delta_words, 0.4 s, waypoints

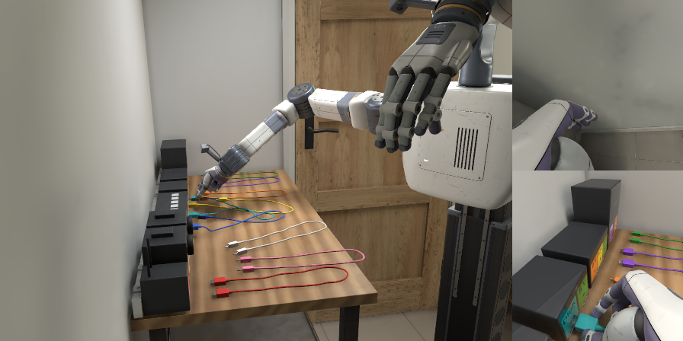R -214 509 1402, -57 81 -10, -15 1 99, 8, tips 16 29 125, 16 58 125, 6 45 63, -10 42 56, -22 42 51. L 199 118 546, 0 100 0, 77 0 64, 96, tips 15 12 123, 21 -106 124, 4 -106 125, -13 -107 122, -28 -104 102. Base. Camera 551, -1 29 96, 100 2 0

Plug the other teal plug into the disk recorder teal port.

R left 4 down 1 near 1 close 8t502531488i506472486m500500500r499500501l500500500 L right 0 B500500500
